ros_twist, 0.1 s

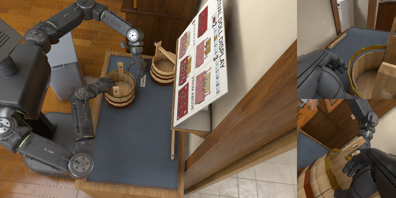R 383 116 154, 30 25 -92, 46 81 37, 34, tips 12 15 104, 18 62 105, 3 62 105, -10 62 103, -23 64 92. L 497 212 147, -38 -40 -83, -75 66 3, 55, tips 12 -6 104, 17 -74 106, 4 -74 105, -11 -74 102, -23 -74 92. Base. Camera 571 -463 1183, 2 46 -89, 99 8 6

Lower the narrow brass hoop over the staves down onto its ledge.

right_twist: {linear: {x: 0.000, y: -0.004, z: -0.043}, angular: {x: -0.01, y: 0.00, z: 0.03}}
right_gripper: {position: 0.031}
right_thumb: {thumb_x: 0.000, thumb_y: 0.000, thumb_z: 0.000}
right_index: {index_x: 0.000, index_y: 0.000, index_z: 0.000}
right_middle: {middle_x: 0.000, middle_y: 0.000, middle_z: 0.000}
right_ring: {ring_x: 0.000, ring_y: 0.000, ring_z: 0.000}
right_little: {little_x: 0.000, little_y: 0.000, little_z: 0.000}
left_twist: {linear: {x: -0.004, y: 0.005, z: -0.048}, angular: {x: 0.00, y: 0.00, z: 0.00}}
left_gripper: {position: 0.055}
left_thumb: {thumb_x: 0.000, thumb_y: 0.000, thumb_z: 0.000}
left_index: {index_x: 0.000, index_y: 0.000, index_z: 0.000}
left_middle: {middle_x: 0.000, middle_y: 0.000, middle_z: 0.000}
left_ring: {ring_x: 0.000, ring_y: 0.000, ring_z: 0.000}
left_little: {little_x: 0.000, little_y: 0.000, little_z: 0.000}
cmd_vel: {linear: {x: 0.000, y: 0.000}, angular: {z: 0.00}}
